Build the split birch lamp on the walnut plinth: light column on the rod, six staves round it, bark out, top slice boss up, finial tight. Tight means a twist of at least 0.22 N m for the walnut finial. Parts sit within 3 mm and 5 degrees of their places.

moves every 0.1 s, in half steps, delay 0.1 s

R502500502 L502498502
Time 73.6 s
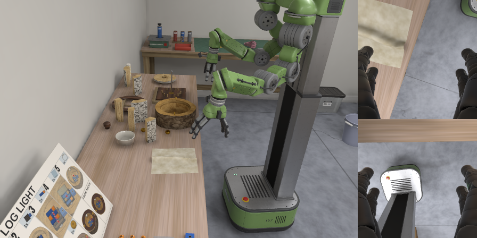C529 R552661690489599500500500600126t518426647i518574647m482574647r482426647e630629690 L538661514488599507595510529126t518574647i518426647m482426647r482574647e602619559

R502494502 L502492502
R502480502e498482500 L502478502e500482500
R502464502e498466500 L502462502e498466500
R502452502e498454500 L502450502e498456498
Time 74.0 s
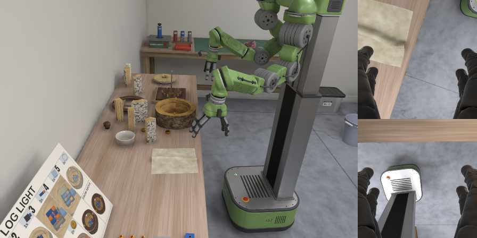C529 R552657690489599500500500600126t518426647i518574647m482574647r482426647e630625690 L538657514488599507595510529126t518574647i518426647m482426647r482574647e602615559

R502448502e498452500 L502448502e498452498
R502452502e498454500 L500450502e498452500
R502456502e498456500 L500454502e500456500
R500464502e500460500 L502462502e500460500
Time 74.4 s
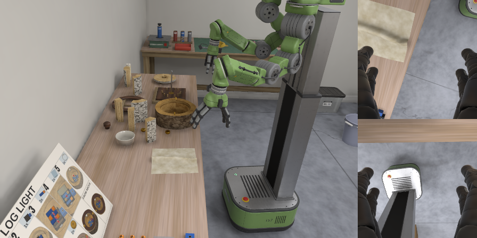C529 R552646690489599500500500600126t518426647i518574647m482574647r482426647e630615690 L538647514488599507595510529126t518574647i518426647m482426647r482574647e602605559

R500478502e500474500 L502476502e502472502
R502492502
hold
hold
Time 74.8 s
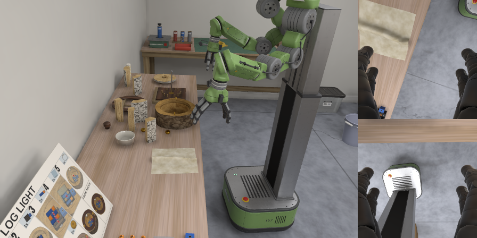C529 R552644690489599500500500600126t518426647i518574647m482574647r482426647e630611690 L538644514488599507595510529126t518574647i518426647m482426647r482574647e602601559

hold
L502498502
R496498503t500505500i500495500m500495500r500505500 L504492501498500502500t500494500i500506500m500506500r500494500
R488498502t500511500i500489500m500489500r500511500 L506484499495500505500t500489500i500511500m500511500r500489500
R470498502t500511500i500489500m500489500r500511500 L507470493487500510500t500489500i500512500m500512500r500488500
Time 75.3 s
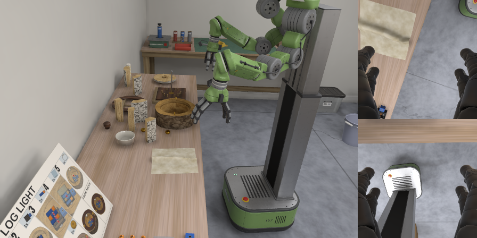C529 R551644690489599500500500600120t518432647i518568647m482568647r482432647e629611690 L539643513486599505595512529119t518568647i518432647m482432647r482568647e603602560

R450500503t500509499i500489499m500489499r500511499 L509454489480500515500t500491500i500511500m500511500r500489500
R426498504t500506500i500489500m500489500r500511500 L512454482474500520500t500494500i500511500m500511500r500489500
R406496503t500505500i500489500m500489500r500511500 L515468476469502522500t500495500i500511500m500511500r500489500
R397488502t500506500i500488500m500488500r500512500e405478501 L516484472465502523500t500495500i500511500m500511500r500489500
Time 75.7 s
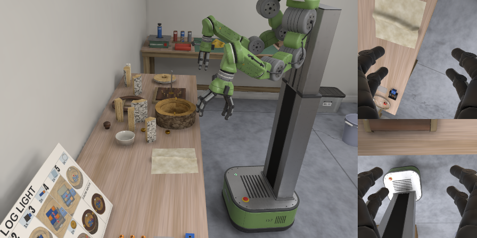C529 R536644690490599500501500600095t518442647i518554647m482554647r482446647e613610690 L540634509473595487592530524095t518557647i518447647m482447647r482553647e609607564

R404474503499502506500t500507500i500489500m500489500r500511500 L518494469461502523500t500493500i500511500m500511500r500489500
R422470507498510512500t500508500i500489500m500489500r500511500 L522500469463500521500t500492500i500511500m500511500r500489500
R445476511497518521500t500508500i500488500m500488500r500512500 L524500468464500519500t500491500i500512500m500512500r500488500
R468488514496526529500t500509500i500495500m500495500r500505500 L524500468470500514500t500491500i500510500m500510500r500490500
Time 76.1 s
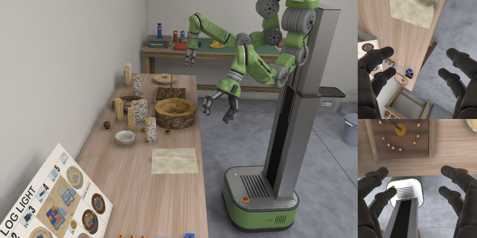C529 R519639691486599500505501600075t518451647i518542647m482542647r482458647e601606690 L543633502460585465587547514075t518549647i518458647m482458647r482542647e616615570

R484496518495532537500t500509500i500495500m500495500r500505500 L522498469477502507500t500491500i500505500m500505500r500495500
R495500521491536540500t500509500i500497500m500497500r500503500 L518498471486502502500t500492500i500503500m500503500r500497500
R497500521487540538500t500502500i500494499m500494499r500506499 L515500478495500495500t500499500
R497500523484540534500t500512498i500479495m500479495r500521495 L510498483501500492500t500493498i500514497m500514497r500486497
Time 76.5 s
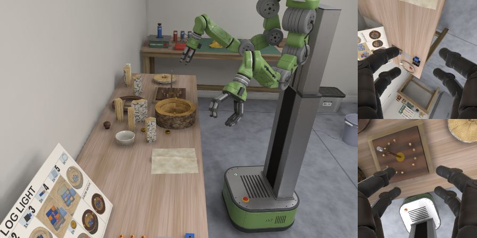C529 R514638695458591502532513594057t518462647i518534647m482534647r482466647e608618691 L547633495457578454586551506057t518539647i518466647m482466647r482534647e621620573

R495502525482542531500t500504500i500501500m500501500r500499500 L507498489505500491500t500497500i500501500m500501500r500499500
R493502525479544525500i500506501m500506501r500494501 L503498495505500493500t500495500
R494500527476544519500i500510502m500510502r500490502 L504498499i500494501m500494501r500506501
R496500529476544513500
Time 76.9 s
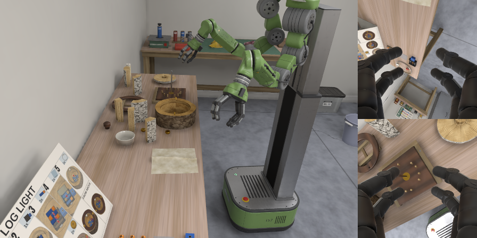C529 R512638700443582505555534576051t518466647i518533646m482533646r482467646e615625691 L548633493460581457588547507050t518534647i518468647m482468647r482532647e619618571

R496500529475546507500
R494498531472546504500
R492498531472546504500
R494500529472544504500
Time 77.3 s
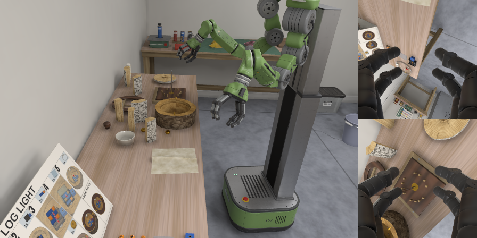C529 R511638707442581508574549545052t518466647i518534647m482534647r482466647e613626692 L548633493460581457588547507051t518533647i518467647m482467647r482533647e619618571

R494500529472544504500
R496498531474546503500
R496498531475546505500
R496498531473544506500
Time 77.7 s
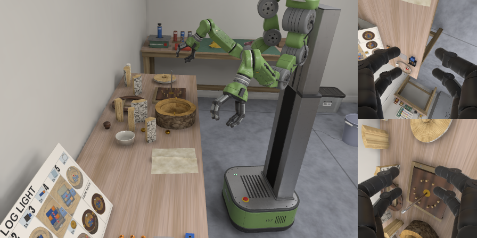C529 R509639713442581512582557507052t518466647i518534647m482534647r482466647e611626693 L548633493460581457588547507051t518533647i518467647m482467647r482533647e619618571

R496498531473544506500
R498500531473546506500
R498500531475546507500
R498498533475544507500
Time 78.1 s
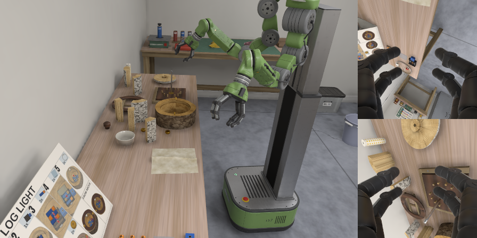C529 R508638720443581514575558469052t518466647i518534647m482534647r482466647e609626695 L548633493460581457588547507051t518533647i518467647m482467647r482533647e619618571

R498498533473544508500
R498498531473546508500
R498500533475546507500
R498500533475544507500
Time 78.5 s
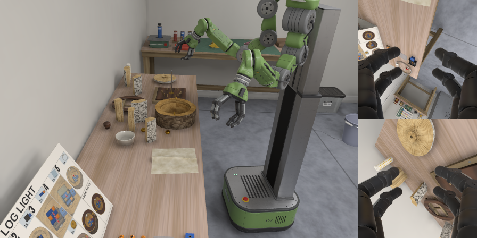C529 R507638727444581517555552435052t518466647i518534647m482534647r482466647e606627697 L548633493460581457588547507051t518533647i518467647m482467647r482533647e619618571

R500498532473544508500
R500498532473546510500
R500498532475546509500
R502498532475544509500
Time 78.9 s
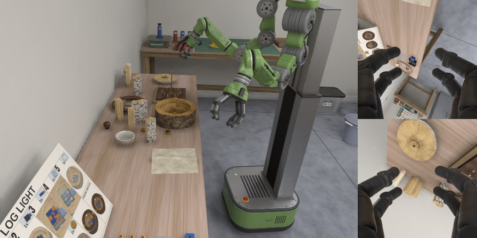C529 R507638734445581520526540412052t518466647i518534647m482534647r482466647e604627699 L548633493460581457588547507051t518533647i518467647m482467647r482533647e619618571

R502500530475542509500
R502498528479538511500
R503498524485530512500
R504500516490522514500
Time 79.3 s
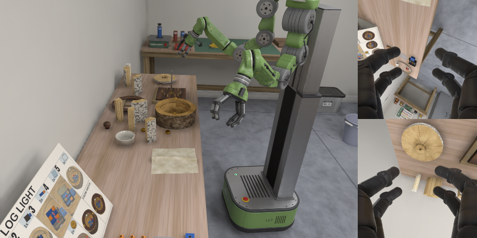C529 R507638740445580523497526403052t518466647i518534647m482534647r482466647e603627700 L548633493460581457588547507051t518533647i518467647m482467647r482533647e619618571

R503498510496514513500
R503498506499508508500
hold
R502500502500500502500
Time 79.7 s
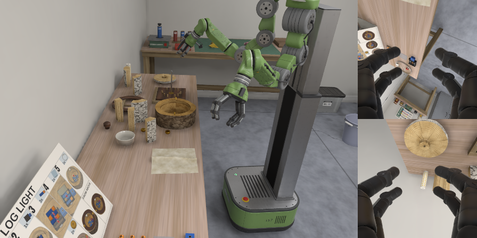C529 R507638741441577525489523403052t518466647i518534647m482534647r482466647e605628700 L548633493460581457588547507051t518533647i518467647m482467647r482533647e619618571

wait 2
R502498500
hold
R504498501 L504498499
R504498501
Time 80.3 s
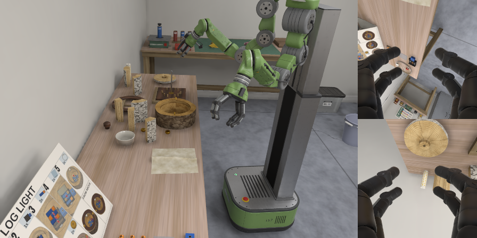C529 R507638741441577525489523403052t518466647i518534647m482534647r482466647e606629700 L548633493460581457588547507051t518533647i518467647m482467647r482533647e619618571

hold
hold
B502500500
B507500500
B513500500
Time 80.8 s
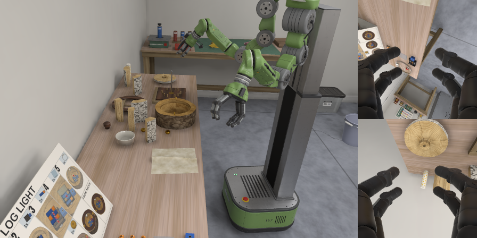C529 R507638741441577525489523403052t518466647i518534647m482534647r482466647e604629699 L548633493460581457588547507051t518533647i518467647m482467647r482533647e618618571

B521501500
B528501500
B535501500
B540501500
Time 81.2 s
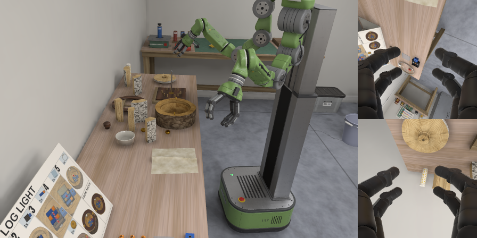C529 R497638740441577525489523403052t518466647i518534647m482534647r482466647e593629698 L539633492460581457588547507051t518533647i518467647m482467647r482533647e607618569

B545501500
B549501500
B553501499
B555501499
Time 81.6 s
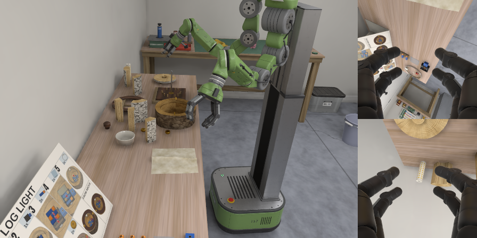C529 R477638737441577525489523403052t518466647i518534647m482534647r482466647e572629696 L518633489460581457588547507051t518533647i518467647m482467647r482533647e586618567

B557501500
B557501500
B557501500
B555501500
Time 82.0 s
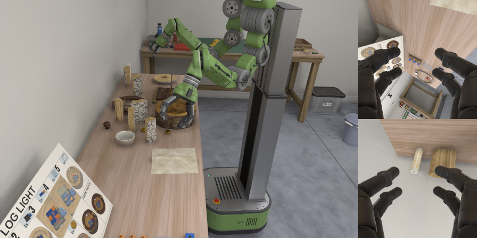C529 R452639735441577525489523403052t518466647i518534647m482534647r482466647e548629693 L493633486460581457588547507051t518533647i518467647m482467647r482533647e562618564

B553501500
B549501500
B545501500
B540501500
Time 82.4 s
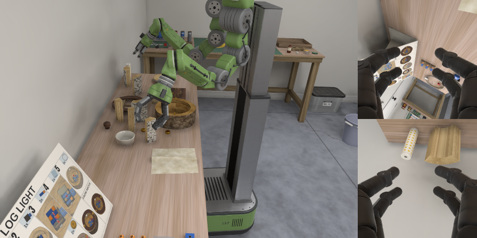C529 R430639732441577525489523403052t518466647i518534647m482534647r482466647e527629690 L471633484460581457588547507051t518533647i518467647m482467647r482533647e541618562

B535501500
B528500500
B521500500
B514500500
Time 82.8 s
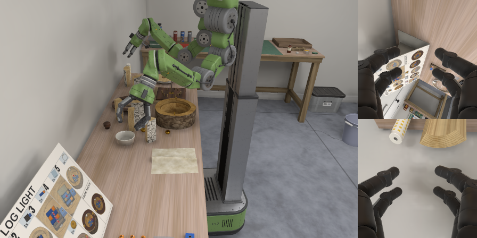C529 R416639731441577525489523403052t518466647i518534647m482534647r482466647e515629689 L457634482460581457588547507051t518533647i518467647m482467647r482533647e528618560

B507500500
hold
hold
hold
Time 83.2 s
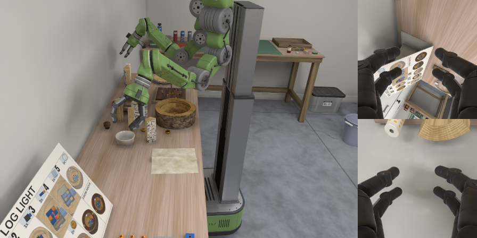C529 R414638730441577525489523403052t518466647i518534647m482534647r482466647e513629689 L455633482460581457588547507051t518533647i518467647m482467647r482533647e526618560

hold
hold
R500500502498504502500
R505500503495508507500
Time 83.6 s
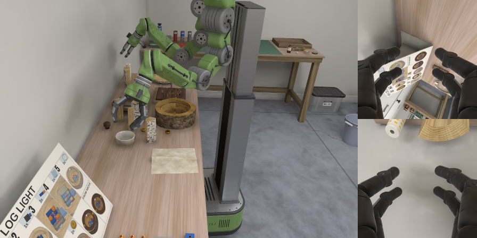C529 R414638730441577525488523403052t518466647i518534647m482534647r482466647e513629689 L455633482460581457588547507051t518533647i518467647m482467647r482533647e526618560

R507498509491514509500
R510498511485520508500
R510500515479528509500
R509500519473536512500
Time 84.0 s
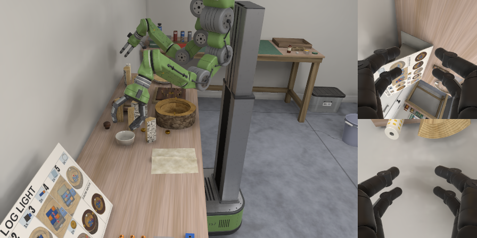C529 R415638732440575526475513404052t518466647i518534647m482534647r482466647e514629689 L455633482460581457588547507051t518533647i518467647m482467647r482533647e526618560

R509500521471540512500
R511498521472540514500
R513498520472542514500
R513498522470542514500
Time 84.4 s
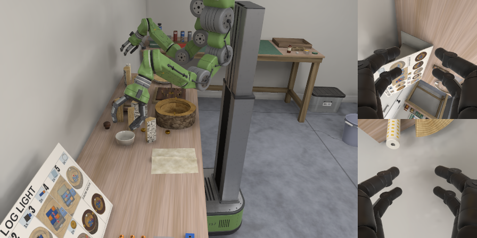C529 R417638737440575528448490415052t518466647i518534647m482534647r482466647e514630690 L455633482460581457588547507051t518533647i518467647m482467647r482533647e526618560

R513498522470542514500
R513500520470542514500
R511500521472542514500
R511500523472542514500
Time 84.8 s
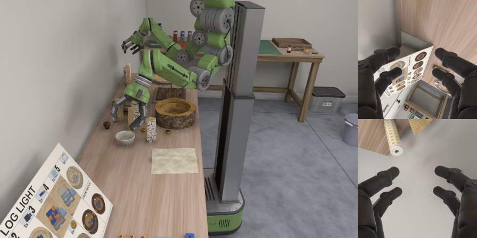C529 R419638741442576530427467440052t518466647i518534647m482534647r482466647e514630691 L455633482460581457588547507051t518533647i518467647m482467647r482533647e526618560

R513498522469542512500
R513496522469542508500
R511498521468540500500
R509498521465540495500
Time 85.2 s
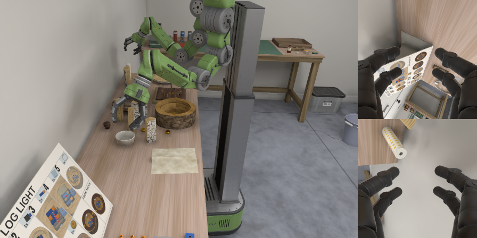C529 R421638745444577530417452470052t518466647i518534647m482534647r482466647e513630693 L455633482460581457588547507051t518533647i518467647m482467647r482533647e526618560

R509498521466538488500
R509498521467538482500
R509496519467538478500
R508496517469540478500
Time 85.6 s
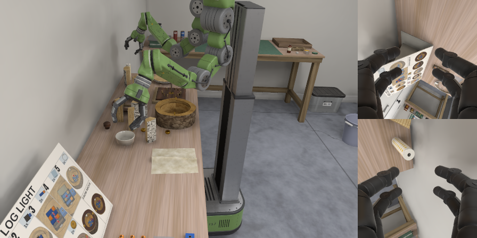C529 R423639750462590523410458513052t518466647i518534647m482534647r482466647e501621702 L455633482460581457588547507051t518533647i518467647m482467647r482533647e526618560

R509494519471540478500
R509496519472540476500
R506498517474538473500
R502502514478534473500
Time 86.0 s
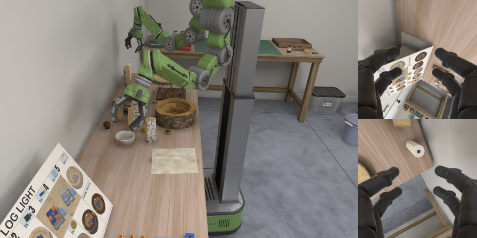C529 R425638754483598510414480546052t518466647i518534647m482534647r482466647e491610710 L455633482460581457588547507051t518533647i518467647m482467647r482533647e526618560

R489516512483528478500e457450526
R476532505488520484500e462466519
R466548499495510491500e465490511 Le498500498
R459556496
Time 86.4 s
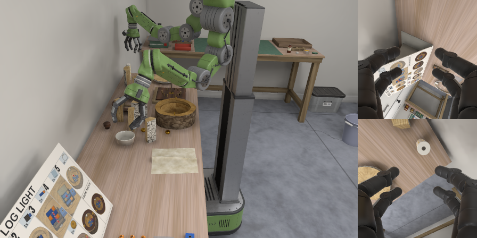C529 R422644756500600500422500563052t518466647i518534647m482534647r482466647e483602714 L455633482460581457588547507051t518533647i518467647m482467647r482533647e526618560

R467546494
R479528497501500504500
R492512497
R500502498
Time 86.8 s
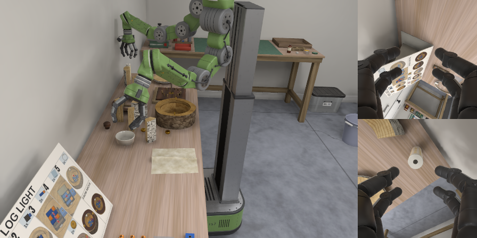C529 R416652755501600499423501564052t518466647i518534647m482534647r482466647e480603715 L455633482460581457588547507051t518533647i518467647m482467647r482533647e526618560

hold
hold
R504512499t500503500i500497500m500497500r500503500e506496497 Le500488502
R508528499t500504499i500494499m500494499r500506499e509504495
